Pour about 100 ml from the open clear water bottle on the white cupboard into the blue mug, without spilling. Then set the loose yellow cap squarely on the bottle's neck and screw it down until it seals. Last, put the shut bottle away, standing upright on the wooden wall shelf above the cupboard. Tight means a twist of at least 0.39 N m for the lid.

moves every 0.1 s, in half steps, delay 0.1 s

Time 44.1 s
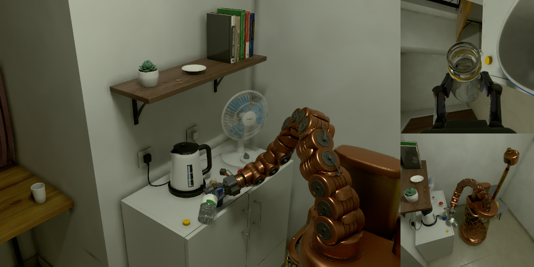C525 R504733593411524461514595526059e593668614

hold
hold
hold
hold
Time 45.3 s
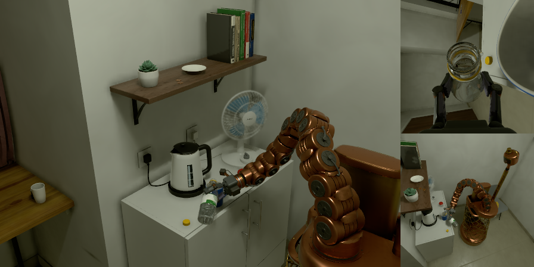C525 R504733592411524461514595526059e593668614

R501496498504500500500
R501492498511500497500
R500486496519500496500
R500482496528500494500
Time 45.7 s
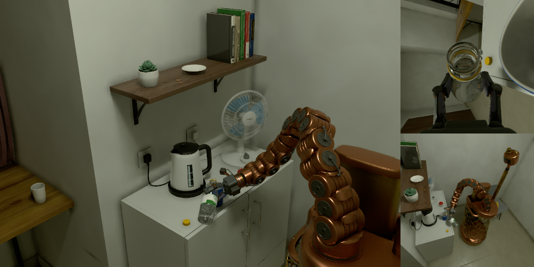C525 R504732592411526462515594530059e593666613

R499478494532498494500
R499476497535498493500
R497476501536500492500
R494478501535500493500
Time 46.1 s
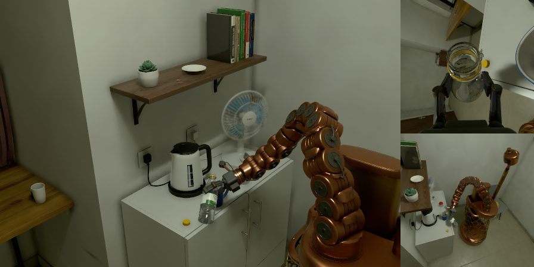C525 R503728592413539469519584552059e596657608

R487480506536496495500
R484484514536496495500
R478486519535496496500
R475486522534494498500
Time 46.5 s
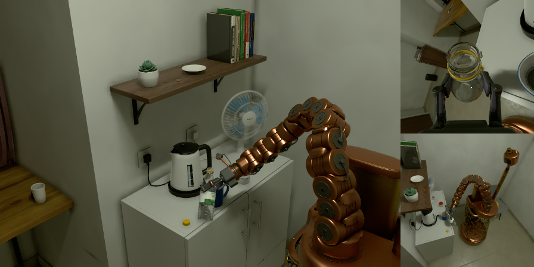C525 R501724594416551481521563575059e595648601

R472490525535492496500
R471490527535492496500
R470490526535494496500
R469490528537494497500
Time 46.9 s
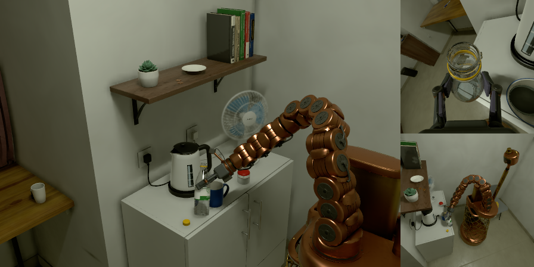C525 R495722598418556489518543588059e590645599

R469490528537494497500
R470490529535494496500
R471494527533494497500
R475500522530494497500
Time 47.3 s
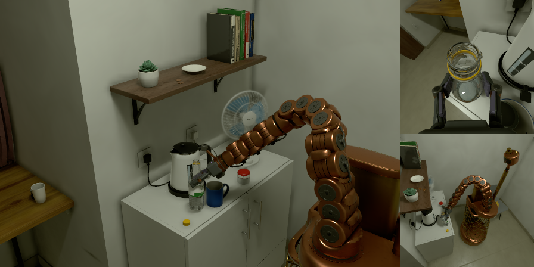C525 R488720605420560502514514598059e583643596

R483520515522496499500
R491534506512498500500
R498542503
R502540501
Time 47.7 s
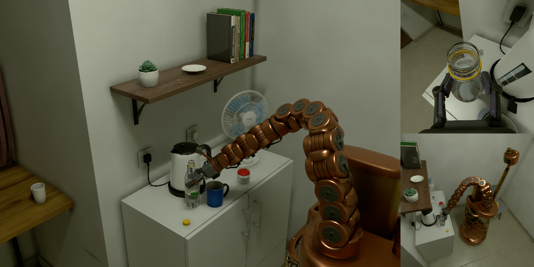C525 R484724608420560508511501599059e582649597

R501530498
R499516497
hold
R502500501503500499536
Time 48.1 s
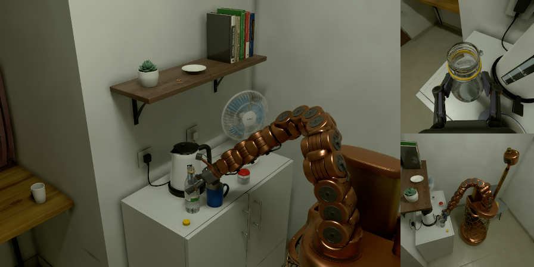C525 R484730608421560508511501599059e583656598

hold
R500500500
hold
hold
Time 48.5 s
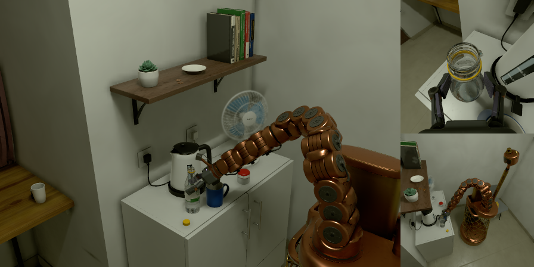C525 R484730608421560509511499599073e583656598

hold
hold
hold
hold
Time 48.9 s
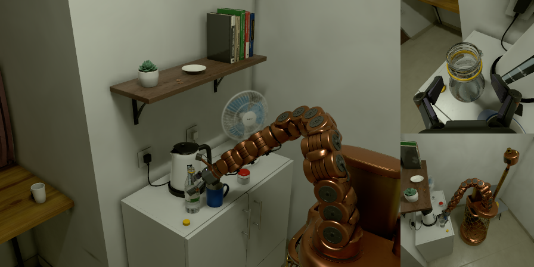C525 R484730608421560509511499599096e583656598

hold
R509498496499498494500
R519496493499498490500
R530496490498496485500
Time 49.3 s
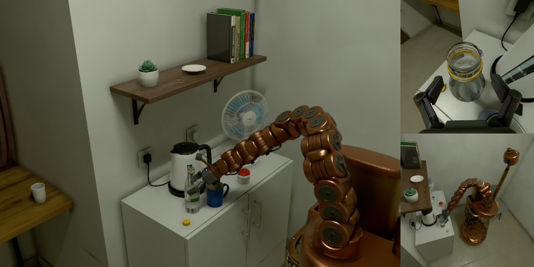C525 R486730608422562509510499599096e582652598

R539496487497494479500
R543496484499494476500
R541494481498494473500
R535492477498492473500e446424447
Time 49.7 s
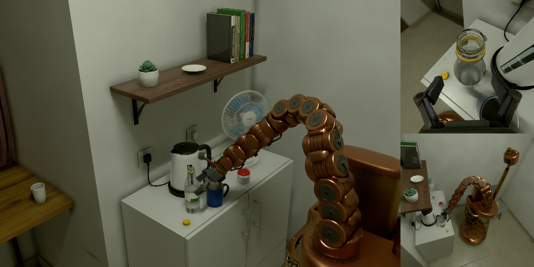C525 R494729605431573506507499600096e575636592

R533486474499492471490e445430437
R527478460499490468500e437432420
R516474448500488467479e426438407
R502474437501484465500e418452397
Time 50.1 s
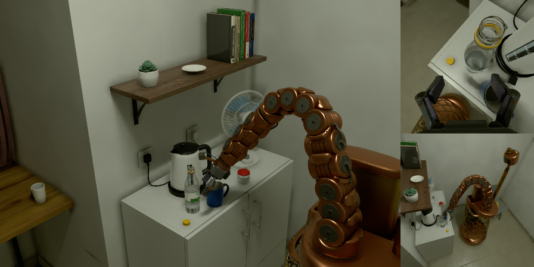C525 R500726599445583502502499600090e567626581

R488478433501482465483
R474494444501482465500
R462514459502480466492
R452544475504480467500
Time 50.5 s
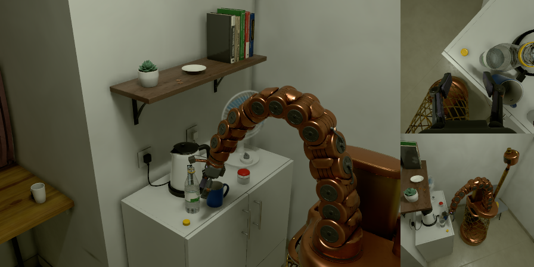C525 R497723586470595498488499599065e544621557

R444562488505478470494
R440570498505478473500
R444570503505480477500
R457554501503486483500
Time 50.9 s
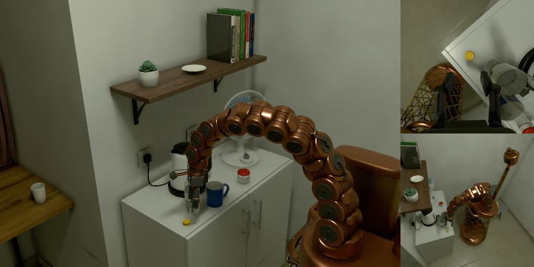C525 R485735584493600499473499596057e524637556

R473534502502492489500
R487516501
R494506501
hold
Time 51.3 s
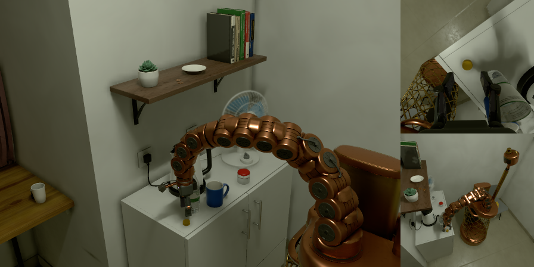C525 R480741584501600501468499595057e520642558

hold
hold
R500512500
R500528500
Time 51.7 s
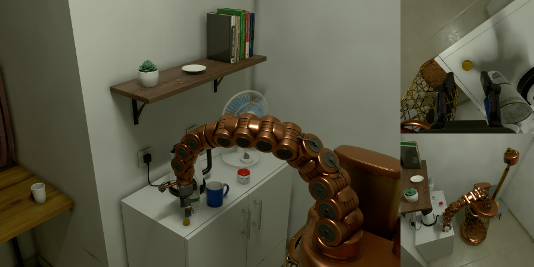C525 R480742584500600501468499595057e520642558

R500548500
R499556502500498500500
R497548501
R500532500
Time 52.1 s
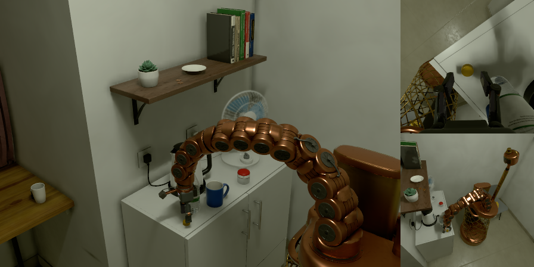C525 R480751584501600500468500595057e518648560

R500518500
R500510500
hold
R500500500500500500460
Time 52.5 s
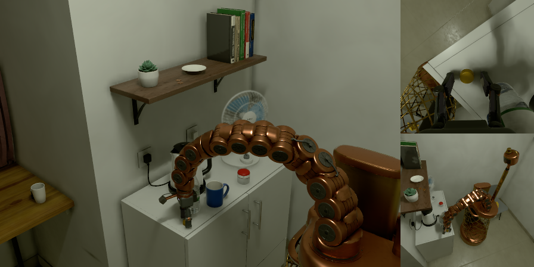C525 R480756584500600500467500595057e517652561

R499500502500500500460
R500500500500500500460
R500500500500500500460
R500500500500500500460
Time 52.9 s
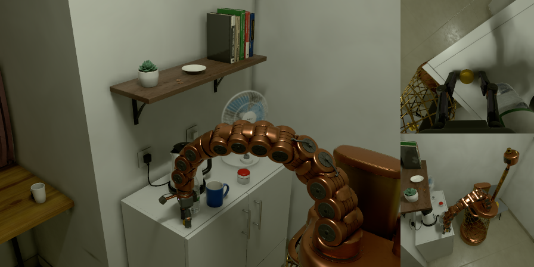C525 R480756584500600500467500595045e517652561

R500500500500500500464
hold
hold
hold
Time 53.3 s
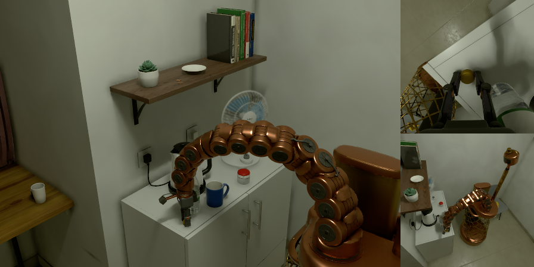C525 R480756584500600500467500595031e517652561

hold
R500486500500496500500
R500468500500490500500
R500438500500480500500
